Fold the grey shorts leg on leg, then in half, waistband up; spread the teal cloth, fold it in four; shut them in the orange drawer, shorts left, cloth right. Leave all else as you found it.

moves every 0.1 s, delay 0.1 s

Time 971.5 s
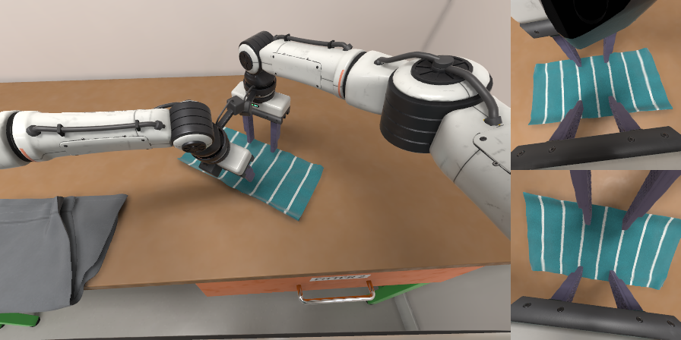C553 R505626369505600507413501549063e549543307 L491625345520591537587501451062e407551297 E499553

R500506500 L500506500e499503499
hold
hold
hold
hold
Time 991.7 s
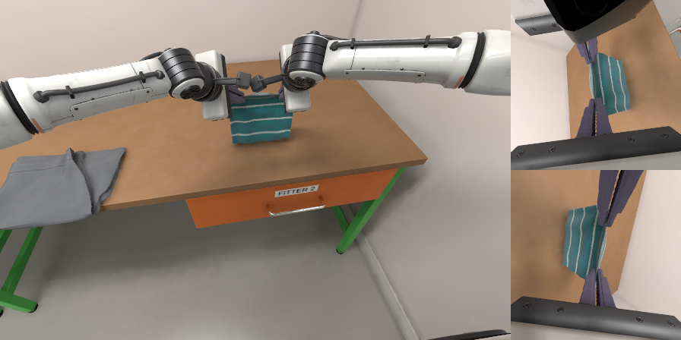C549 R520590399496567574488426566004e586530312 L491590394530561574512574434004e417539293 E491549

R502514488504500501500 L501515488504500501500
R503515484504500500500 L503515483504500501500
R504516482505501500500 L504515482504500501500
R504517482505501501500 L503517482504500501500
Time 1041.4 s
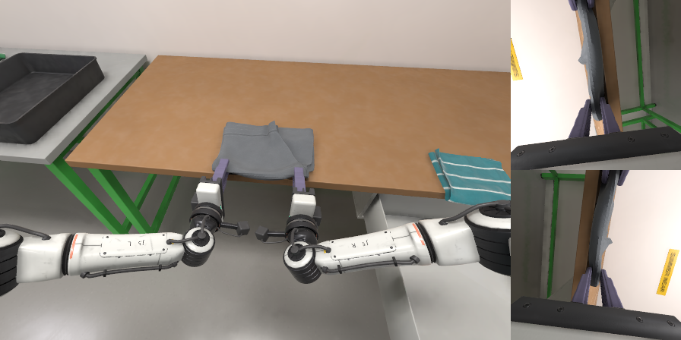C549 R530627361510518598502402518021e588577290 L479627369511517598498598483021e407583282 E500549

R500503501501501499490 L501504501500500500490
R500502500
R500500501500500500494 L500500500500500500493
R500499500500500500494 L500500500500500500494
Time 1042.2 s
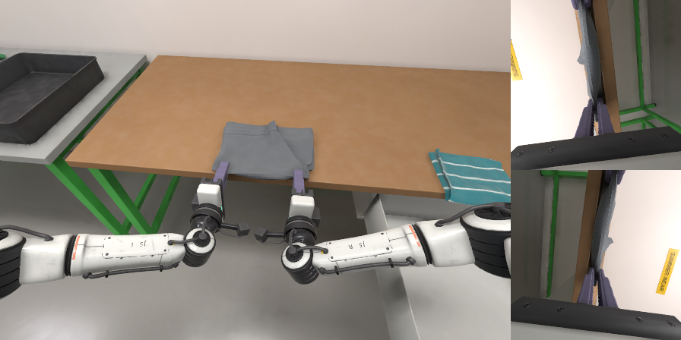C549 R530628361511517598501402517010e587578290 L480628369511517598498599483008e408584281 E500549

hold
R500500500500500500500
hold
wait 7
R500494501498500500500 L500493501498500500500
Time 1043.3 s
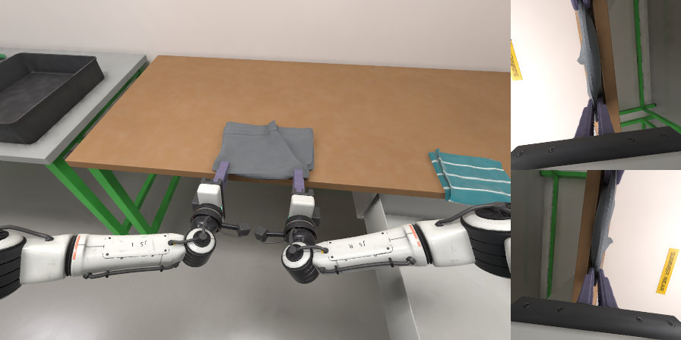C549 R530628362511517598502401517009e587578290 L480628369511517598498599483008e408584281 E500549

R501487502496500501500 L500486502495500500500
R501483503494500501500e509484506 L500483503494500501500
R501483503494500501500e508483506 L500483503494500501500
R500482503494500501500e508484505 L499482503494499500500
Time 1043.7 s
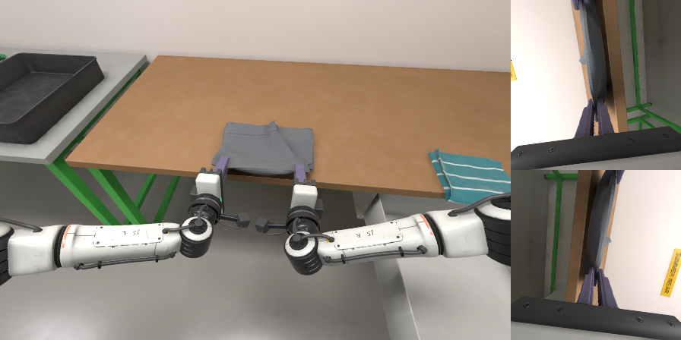C549 R530623362511524597503403523009e590574291 L480623370511524596497597476008e406580283 E500549

R500481503494500501500 L499480503494499500500
R501479505493500501500 L500479504493500501500
R501478505492500501500 L500478505492500501500
R501477506491500501500 L500477506491500501500e497477512
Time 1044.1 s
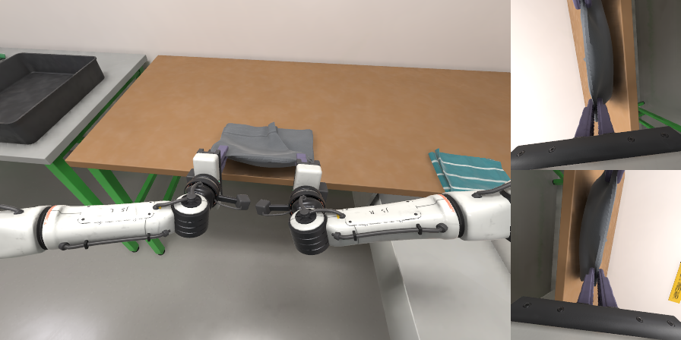C549 R531615364510532594504405532009e594567293 L480615371510532594497595468008e403574286 E500549

R500476507491500501500 L500475507491500501500e499475513
R500474508490500501500 L500474508490500502500
R501473508489500501500 L500473508489500502500
R501473508489500501500e503474505 L500472508489500501500
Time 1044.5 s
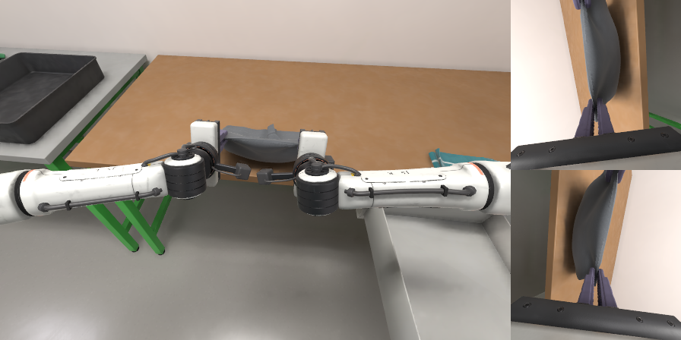C549 R531603367509547588505412547008e597558295 L480603374509547588495588453008e402564291 E500549

R501473508489500501500 L500473508489499501500
R501472506489501501500 L501473506489499501500
R502472504489501501500 L502473504489500501500
R502473502490500501500 L502472502490500501500
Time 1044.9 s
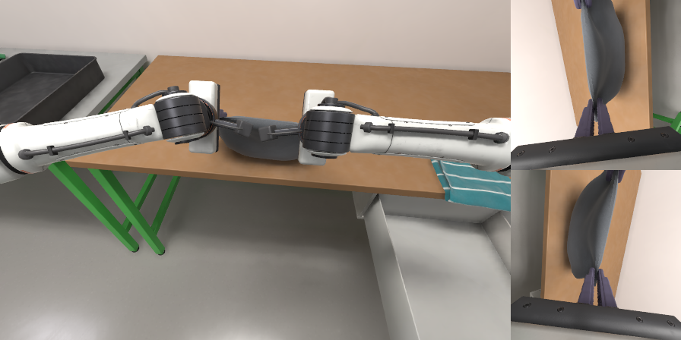C549 R531592370509561579507421561008e598548297 L480591377508561579494579439008e405553295 E500549

R503474501491500501500 L502473500491500501500
R503475500492500501500 L503475500491500501500
R503476500493500501500 L503476500492500501500
R502477500493500501500 L502477500493500501500
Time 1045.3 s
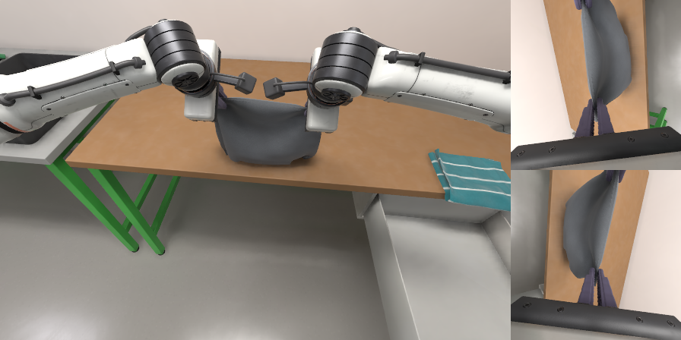C549 R532580370507571570507430571008e598541298 L481580378507572569493570429008e408544299 E500549

R502478499493501501500 L502479499493500501500
R502480499494501501500 L502480499494500501500
R502482500494500500500e497486501 L502481499494500501500
R502483500494500500500e496485501 L502482500494500500500
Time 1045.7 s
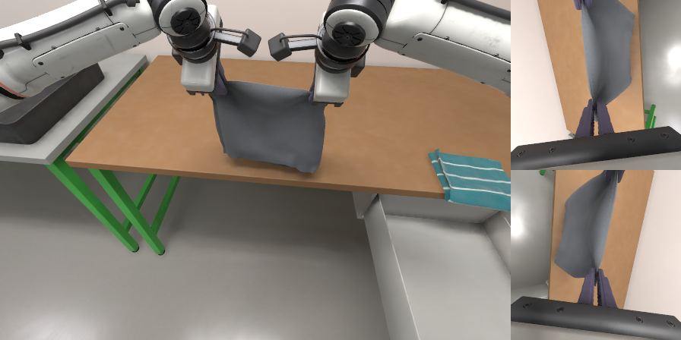C549 R533572370507578562509438578008e596535298 L482571377507578562491562422008e413537301 E500549

R502484499495500501500 L502484500495500500500
R501490499 L501490499
R501496500
hold
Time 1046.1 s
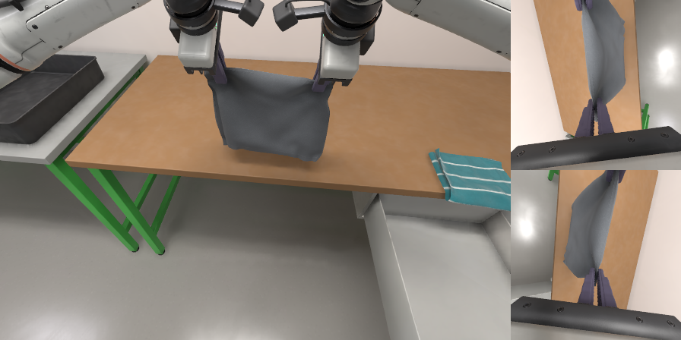C549 R534566370506582557509442581008e595530299 L483566377506582557491557419008e417533302 E500549

hold
hold
hold
L500500500
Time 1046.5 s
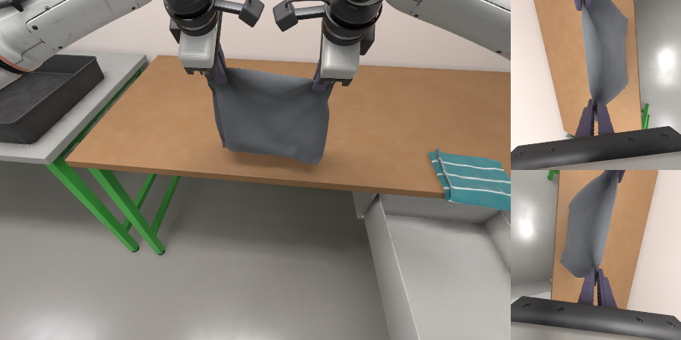C549 R534566370506582557509442581008e595530299 L483566377506582557491558419008e417533302 E500549

hold
hold
hold
hold
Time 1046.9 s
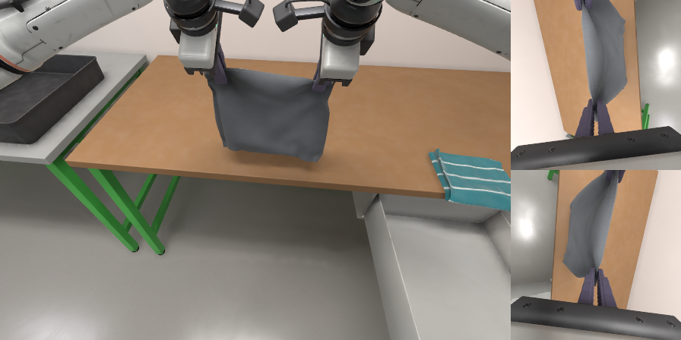C549 R534566370506582557509442581008e595530299 L483566377506582557491558419008e417533302 E500549

hold
hold
hold
hold
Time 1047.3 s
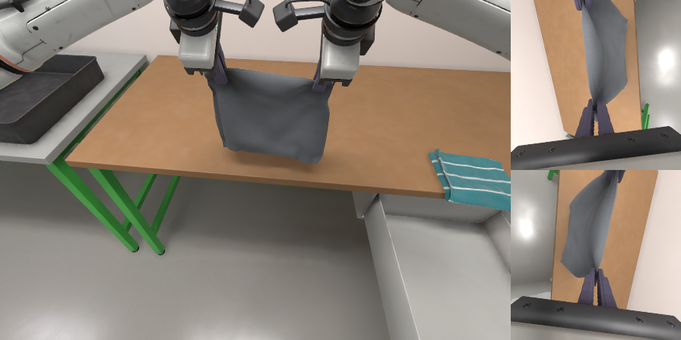C549 R534566370506582557509442581008e595530299 L483566377506582557491558419008e417533302 E500549

hold
hold
hold
hold
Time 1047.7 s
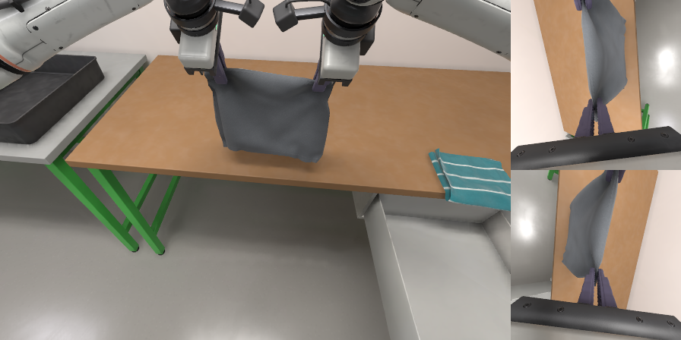C549 R534566370506582557509442581008e595530299 L483566377506582557491558419008e417533302 E500549

hold
hold
hold
hold
B499500503
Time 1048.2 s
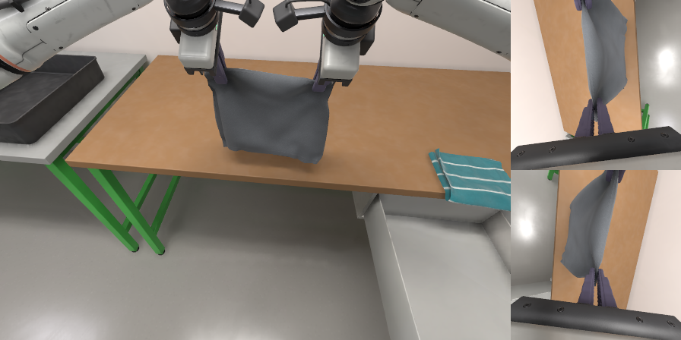C549 R534566370506582557509442581008e595530299 L483566377506582557491558419008e417533302 E500549

B498500510
B497500519
B496500528
R499499500 B495500536
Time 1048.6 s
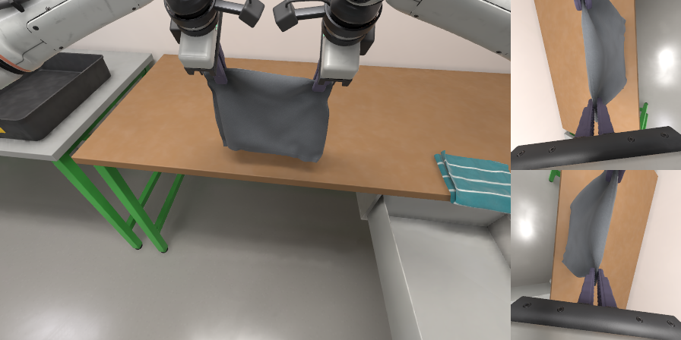C549 R534566370506582557509442581008e595530299 L483566377506582557491558419008e416533302 E500549

R498499500 L498499499 B494500543
B493500550
L499500499500499500500 B492499557
B491499563
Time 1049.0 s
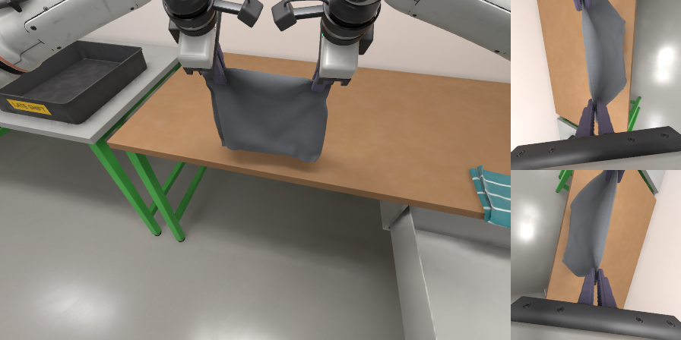C549 R533566370506582557509442581008e595530299 L483566377506582557491558419008e416533302 E500549

L500499500 B490499568
L499499500 B489500572
B488499576
R499500499 B488499579
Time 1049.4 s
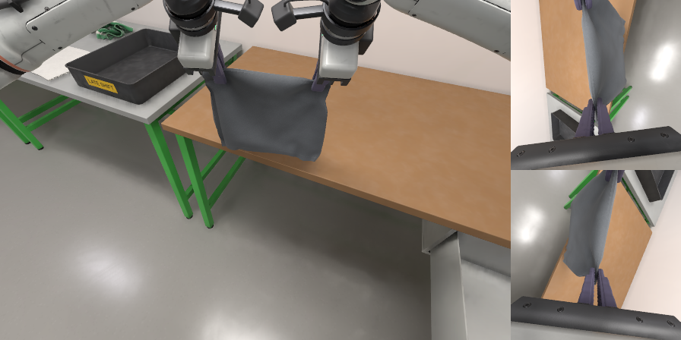C549 R533566370506582557509442581008e595530299 L482566377506582557492558419008e416533302 E500549

L500499499 B488499581
R500500500 B488499582
B488499582
R500499500500499500500 B489499581
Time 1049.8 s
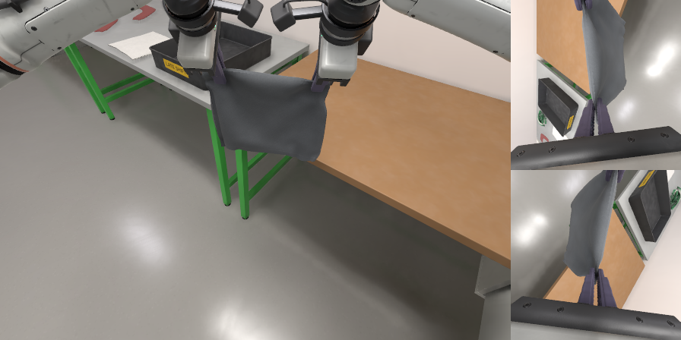C549 R533566370506582557509442581007e595530299 L482566377506582557492558419007e416533302 E500549

B489499579
B489499577
R500499499 B489500574
B490500569
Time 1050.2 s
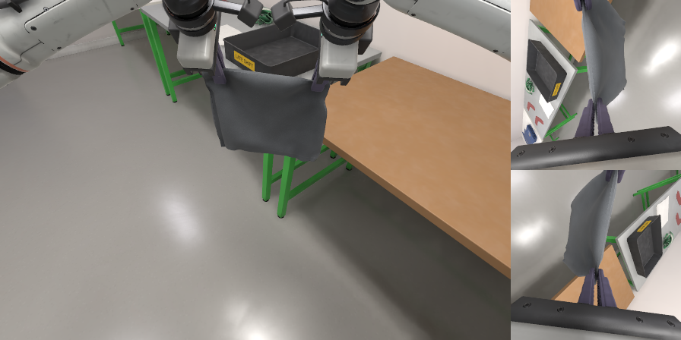C549 R533566370506582557509443581007e595530299 L482566377506582557492558419007e416533302 E500549

B490499564
R501500500 B491499558
R502500499500500500500 B493500551
L501500500 B494500544
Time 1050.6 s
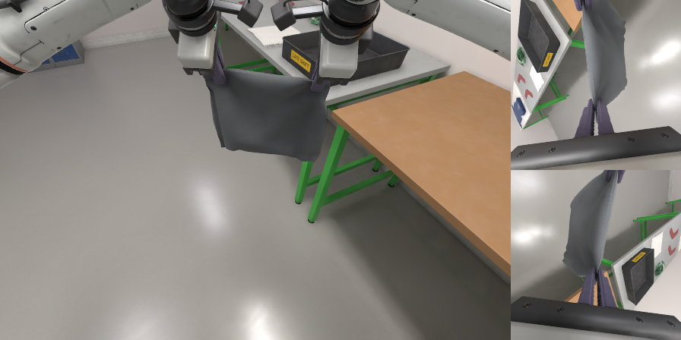C549 R533566370506582557509443581007e595530299 L482566377506582557492558419007e416533302 E500549

B495500537
B495500529
R501499500 B497500521
R501499500 L501499500 B498500512
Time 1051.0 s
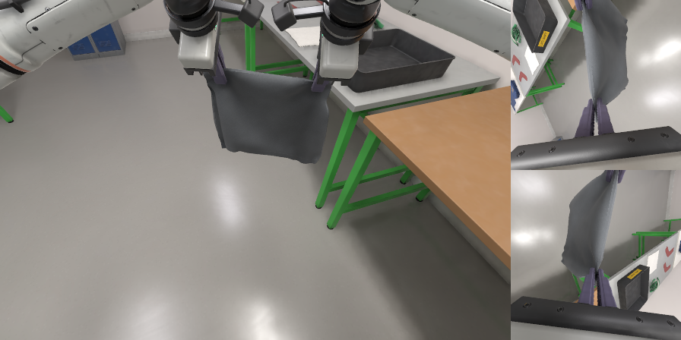C549 R533566370506582557509443582007e595530299 L483566377506582557492558419007e417533302 E500549

R502500500 B499500504
B494500500
L501499499500500500500 B486500500
B476500500
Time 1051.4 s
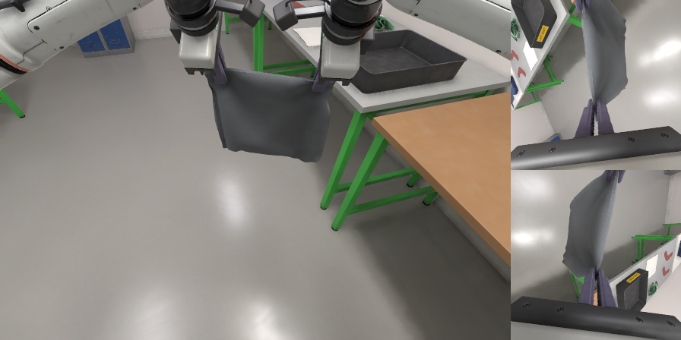C549 R534566370506582557509443582007e595530298 L483566377506582557492557418007e417533302 E500549

B467500500
B459500500
B453500501
B447500501
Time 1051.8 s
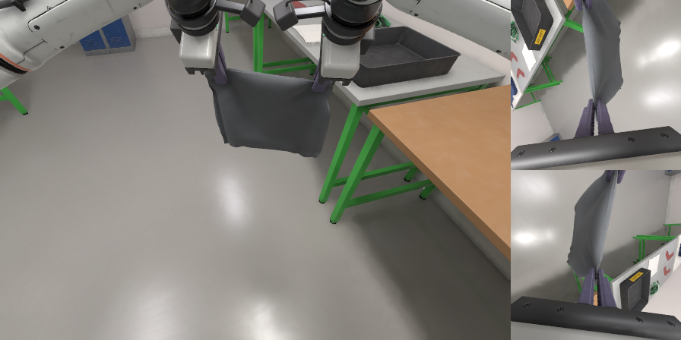C549 R534566370506582557509443582007e595530298 L483566377506582557491557418007e417533302 E500549

B441500500
B436500500
B433500500
B431500500
